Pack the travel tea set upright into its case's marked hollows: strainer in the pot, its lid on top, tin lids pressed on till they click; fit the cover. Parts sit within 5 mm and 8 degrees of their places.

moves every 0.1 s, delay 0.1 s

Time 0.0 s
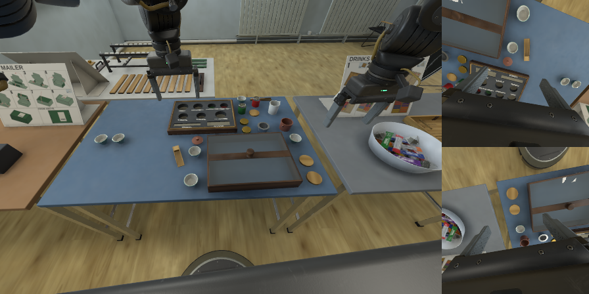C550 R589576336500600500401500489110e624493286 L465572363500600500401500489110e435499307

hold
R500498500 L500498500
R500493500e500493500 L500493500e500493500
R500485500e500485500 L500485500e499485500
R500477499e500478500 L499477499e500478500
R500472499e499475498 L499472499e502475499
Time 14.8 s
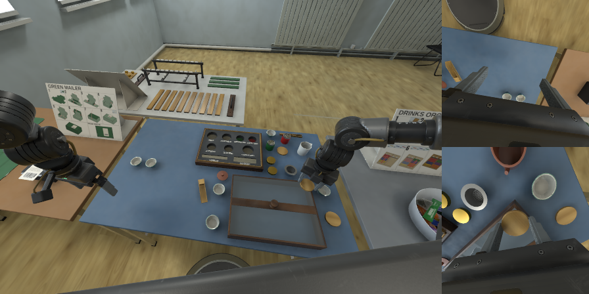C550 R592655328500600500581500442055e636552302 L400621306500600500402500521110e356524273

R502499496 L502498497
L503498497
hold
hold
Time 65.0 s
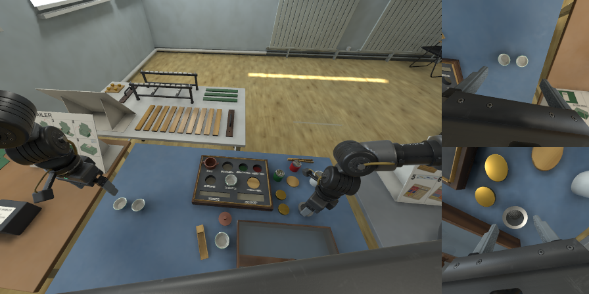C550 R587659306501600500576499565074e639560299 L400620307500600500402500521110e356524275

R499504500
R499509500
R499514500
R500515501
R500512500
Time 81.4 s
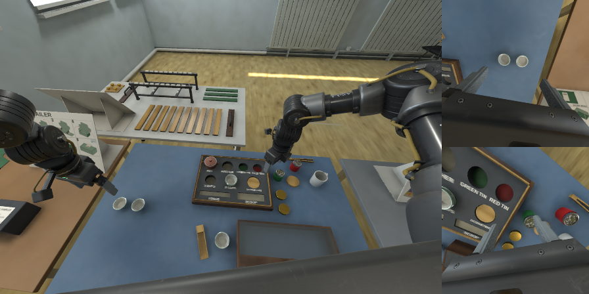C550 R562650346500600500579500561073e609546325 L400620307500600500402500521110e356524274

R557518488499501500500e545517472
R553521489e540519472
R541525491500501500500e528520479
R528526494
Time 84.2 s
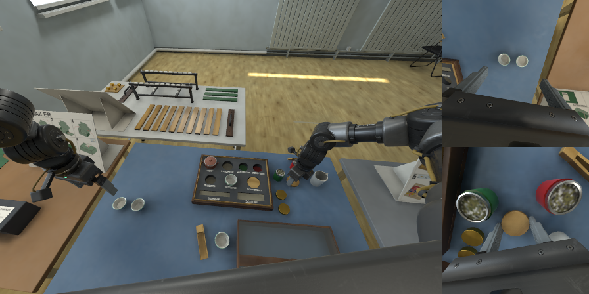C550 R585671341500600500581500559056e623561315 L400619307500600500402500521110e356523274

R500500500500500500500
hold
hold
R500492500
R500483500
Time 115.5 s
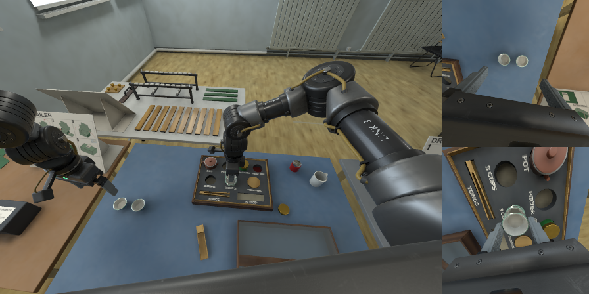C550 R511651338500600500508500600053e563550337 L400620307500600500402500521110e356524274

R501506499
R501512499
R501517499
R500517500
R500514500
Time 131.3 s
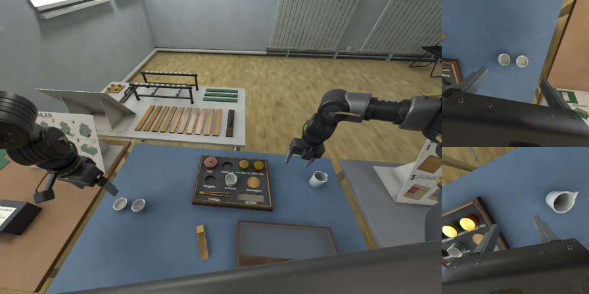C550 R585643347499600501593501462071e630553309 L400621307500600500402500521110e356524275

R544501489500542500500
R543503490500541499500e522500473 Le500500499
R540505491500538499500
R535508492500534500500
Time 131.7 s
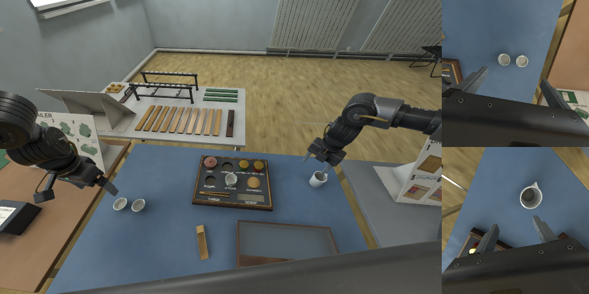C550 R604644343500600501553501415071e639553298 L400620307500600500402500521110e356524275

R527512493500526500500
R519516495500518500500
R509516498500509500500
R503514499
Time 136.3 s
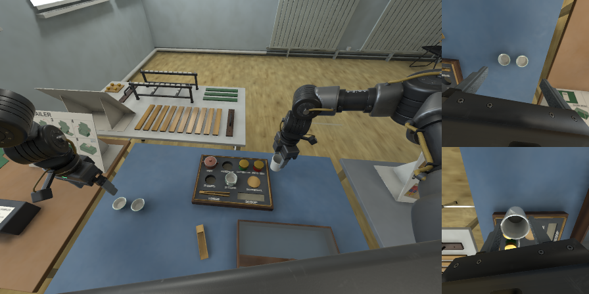C550 R553639351500600500509500400055e606547326 L400619307500600500402500521110e356523274

R439495510500507500500e443491523
R440498511500507500500e442494519
R439500511500507500500e441502515
R440500511500507500500e444503512
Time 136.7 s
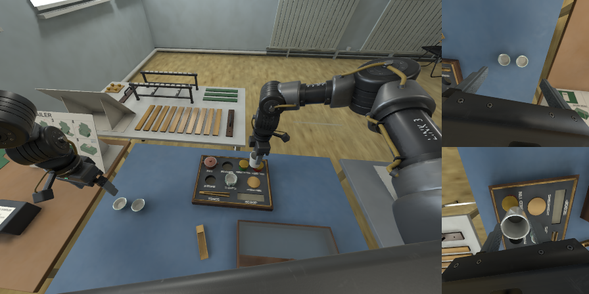C550 R532640355501600500500500400055e583546334 L400619307500600500402500521110e356523274

R441505510500506501500
R446510509500506501500
R458517507501505500500
R472519505501503500500
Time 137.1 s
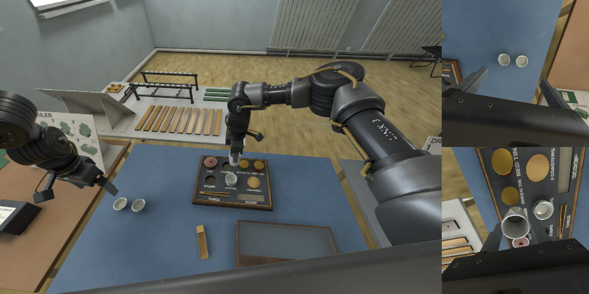C550 R511644359500600499492499400055e562551337 L400621307500600500402500521110e356524275

R486519502
R495515501
R501508500
hold
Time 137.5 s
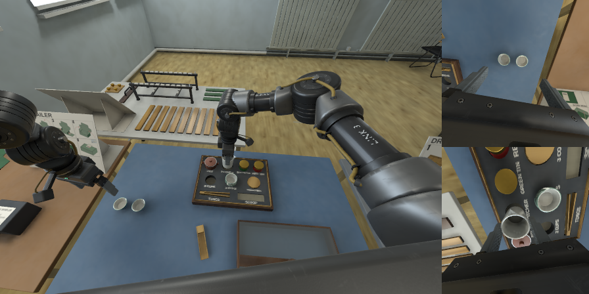C550 R508651360500600500491500400055e557556337 L400621307500600500402500521110e356524275

hold
hold
hold
R500500500
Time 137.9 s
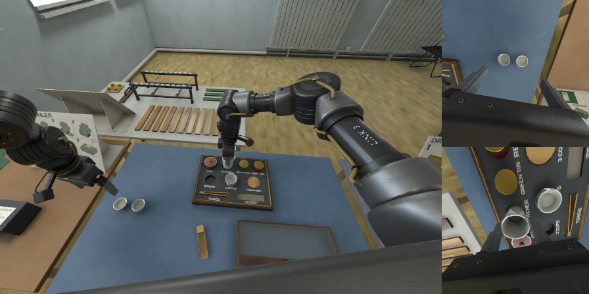C550 R508651360500600500491500400055e558556337 L400621307500600500402500521110e356524275

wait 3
R500503500500501500500
R500507500
R500513500500501500500
R500516500500501500500
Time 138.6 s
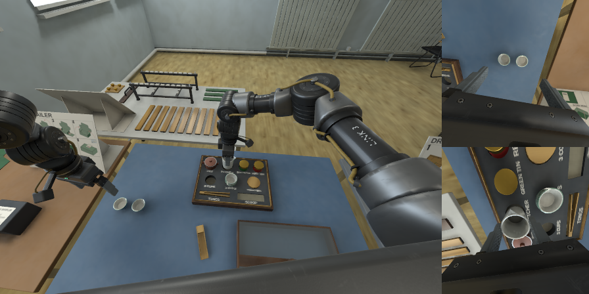C550 R508652360500600500490500400055e557558336 L400621307500600500402500521110e356524275

R500517500
R500513500
R501509500
R501505500
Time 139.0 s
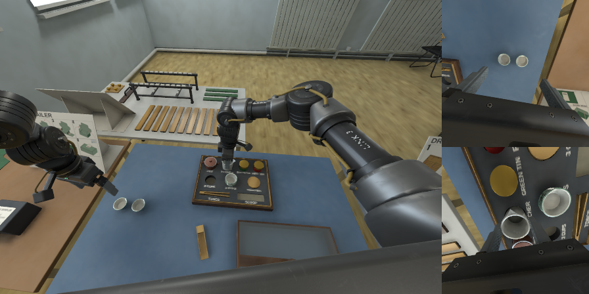C550 R508659360500600500489500401055e556562336 L400621307500600500402500521110e356524274

R500503500
R500501500
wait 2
R500500500500500500510
R500500500500500500509
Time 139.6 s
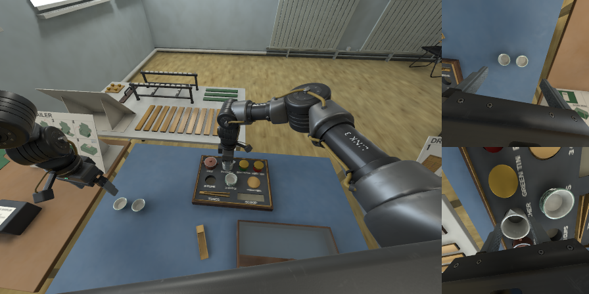C550 R508660360500600500489500401055e556562336 L400621307500600500402500521110e356524275

hold
hold
hold
hold
hold
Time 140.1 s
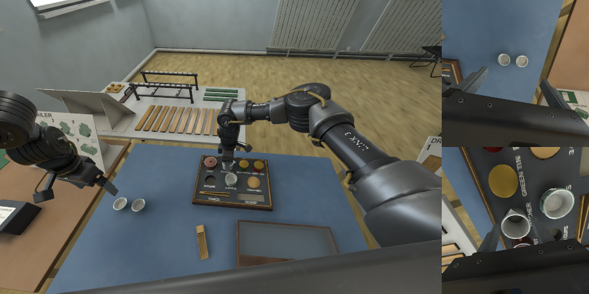C550 R508660360500600500489500401064e556562336 L400621307500600500402500521110e356524275

hold
R500496500
R500489500
R502479499
R506471497e511476502
R517468492
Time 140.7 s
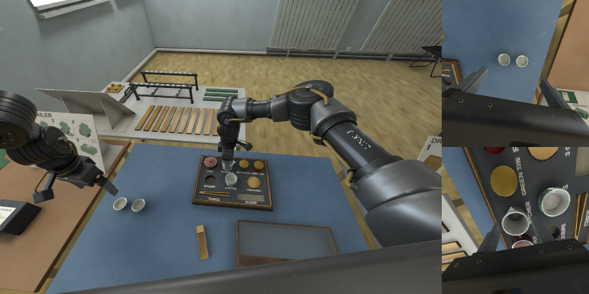C550 R508654359500600500489500401064e558557336 L400621307500600500402500521110e356524274

R531467486
R543470481e549469498
R549472478e551467494
R552475475
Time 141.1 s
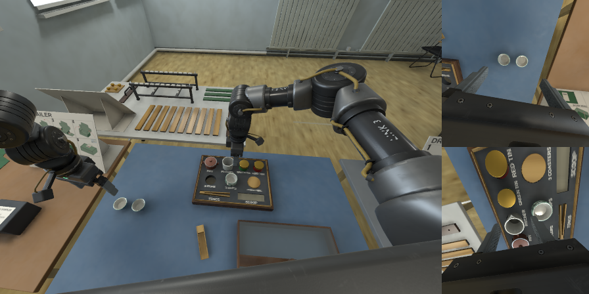C550 R520641354500600501489501401064e575545336 L400620307500600500402500521110e356524274

R553477474
R554479474
R555480475
R555481475
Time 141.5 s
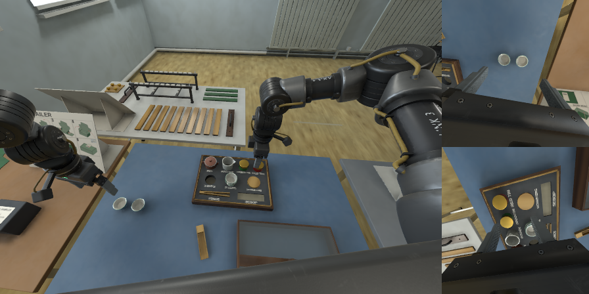C550 R541632344500600501489501401064e598538329 L400620307500600500402500521110e356524274

R554482475e551480472
R554482475e548477468
R552483475e549480464
R549485477
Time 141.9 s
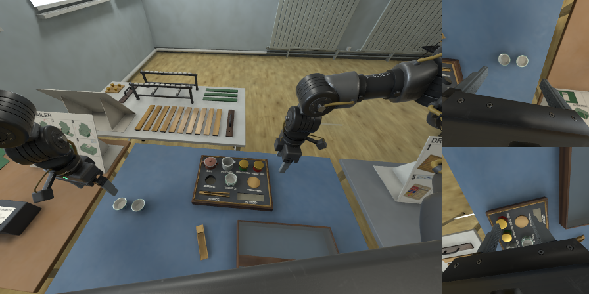C550 R562626335500600501489501401064e617531317 L400620307500600500402500521110e356524274

R542488480
R532492485
R521495490
R511496495
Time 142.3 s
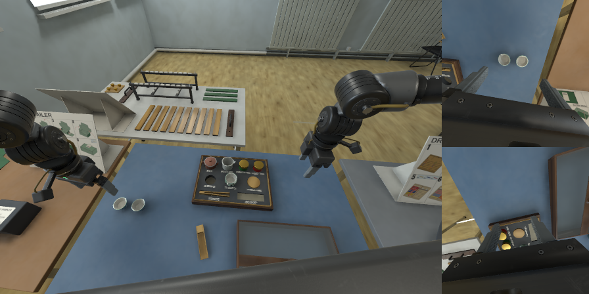C550 R577621328500600500489500401064e630531306 L400620307500600500402500521110e356524275

R504498498
hold
hold
hold
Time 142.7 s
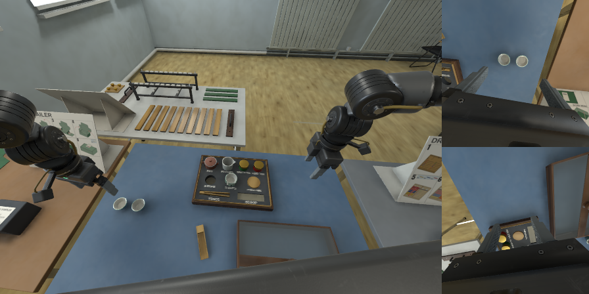C550 R579620326500600500489500401064e631531305 L400620307500600500402500521110e356524274

B498500497
B492500487
B484500473
R502499497 B475501458
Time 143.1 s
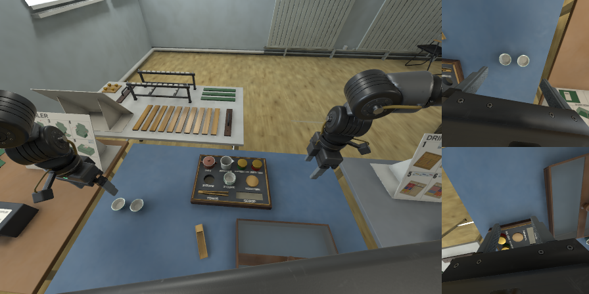C550 R579620326501600500489500401064e630531307 L400621307500600500402500521110e356524272

L503498498 B467502446
R503499496 B462502437
B458503432
R500499499 B455503427
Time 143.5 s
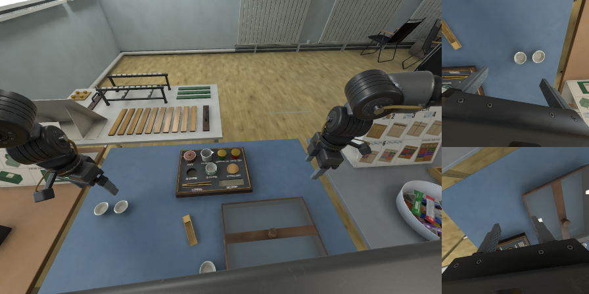C550 R579621326500600500489500401064e631531305 L400620307500600500402500520110e356524275

L499500500 B454503425
B456503428
B459503432
B463502439
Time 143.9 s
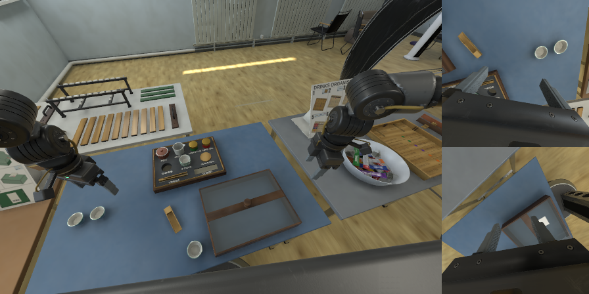C550 R579620326500600500489500401064e631531305 L400620308500600500402500521110e356524275

B469502451
R497500502 L497502501 B476501462
B485501476
L498501500 B494501490
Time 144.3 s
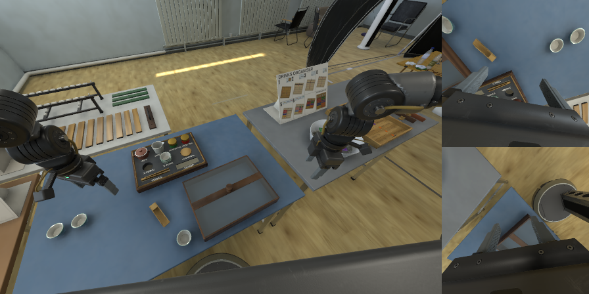C549 R579620327500600500489500401064e631531305 L400620308500600501402500521110e356524276

R498501504 L498501501
hold
hold
hold
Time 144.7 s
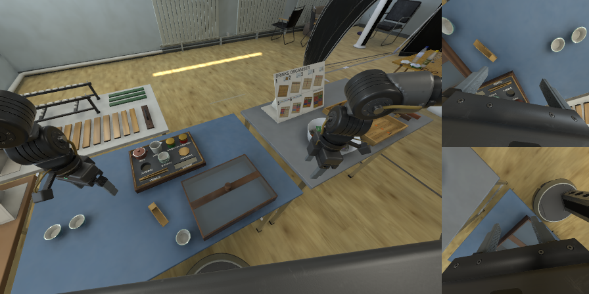C550 R579620326500600500489500401064e631531304 L400620307500600500402500521110e356524274

hold
R500500499
hold
hold
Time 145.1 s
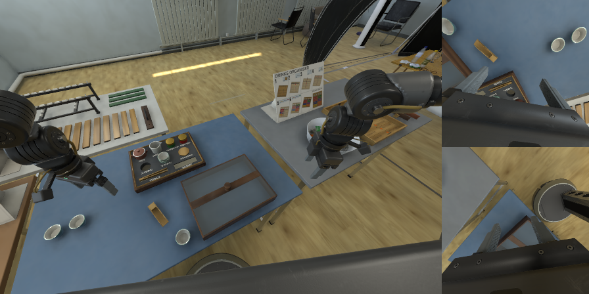C550 R579620327500600500489500401064e631531305 L400620307500600500402500521110e356524274

hold
hold
L505502500500503500460 B500500500
L512505502500508500460e504506511
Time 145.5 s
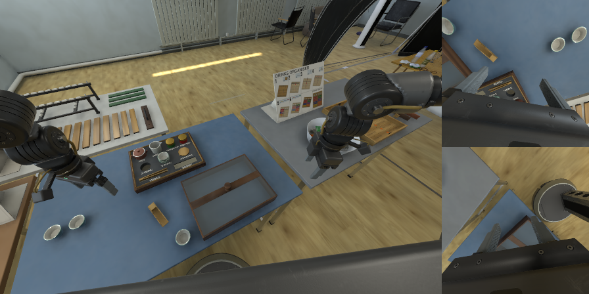C550 R579620327500600500489500401064e631531305 L401620307500600500402500522108e356524275

L523510504500515500461e510512522
L533514504500522500500e519511532
L543518501500528500500e530508541
L550521497500532500500
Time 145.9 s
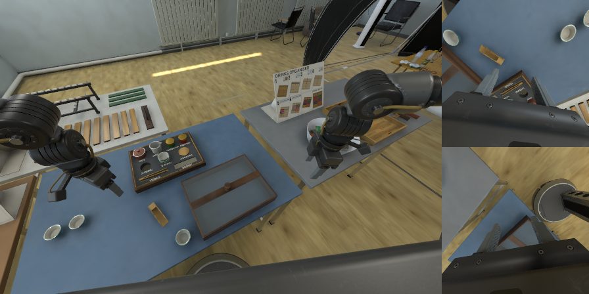C550 R579620327500600500489500401064e631531305 L412626308500600500412500547069e364528287

L552522492500533500500
L551523487500532500500
L549523483500531499500
L547523479500531499500
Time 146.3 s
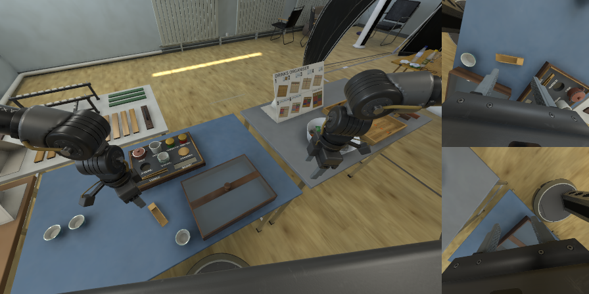C550 R579620327500600500489500401064e631531305 L432635304500600500441500581069e380534304

L545523476500530500500e555522536
L545524473500529500500e560526533
L544524470500527500500e563528529
L541525469500525499500e563532523
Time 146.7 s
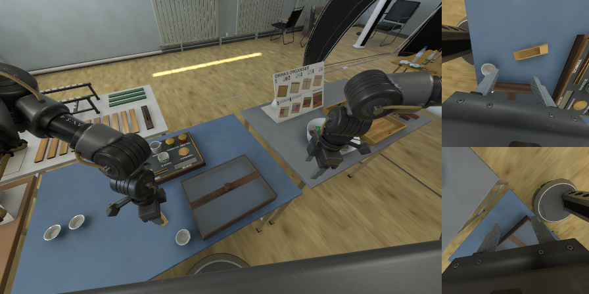C550 R579620326500600500489500401064e631531305 L450644294500600500476500597069e403544317

L536524470500522499500
L529525473500519500500
L521523480500514500500
L513522486500509500500
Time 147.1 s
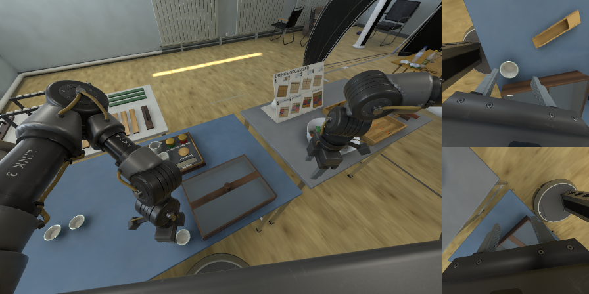C550 R579621327500600500489500401064e631531305 L463655283500600500504500600069e424557322

L506518493
L502514498
L500508500
L499503500500500500500
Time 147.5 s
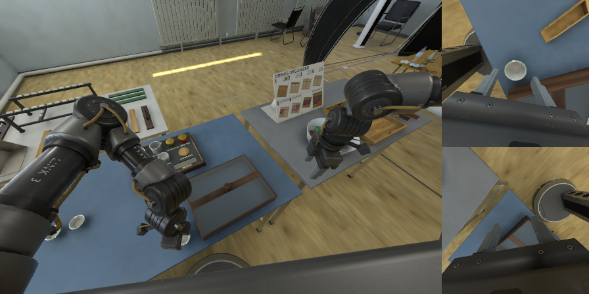C550 R579621327500600500489500401064e631531305 L464660282500600500506500600069e427564322

hold
hold
hold
L500505500
L500510500
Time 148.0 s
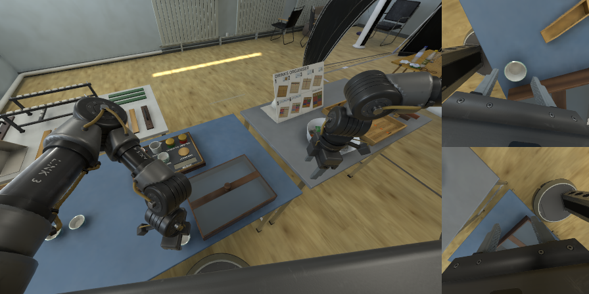C550 R579621327500600500489500401064e631531305 L464660282500600500507500600069e426564322

L500515500
L499515500
L499513500
L500509500
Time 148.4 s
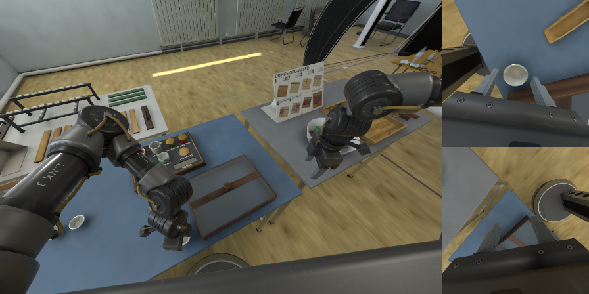C550 R579621327500600500489500401064e631531305 L464666281500600500507500600069e425570320

hold
hold
hold
L500500500500500500481
hold
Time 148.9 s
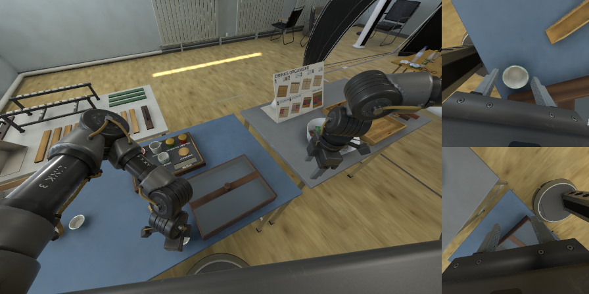C550 R579621327500600500489500401064e631531305 L464667281500600500507500600069e425571320

hold
hold
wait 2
L499500500500500500495
hold
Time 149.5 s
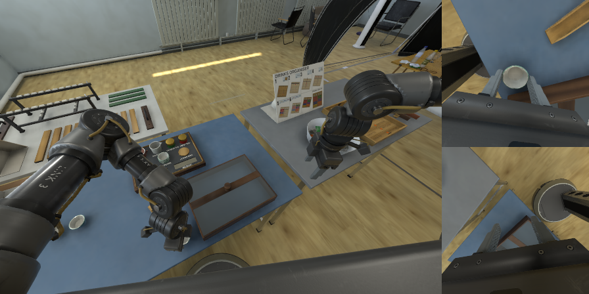C550 R579621327500600500489500401064e631531305 L464667281500600500506500600053e425571320

hold
hold
L500493500
L499486502
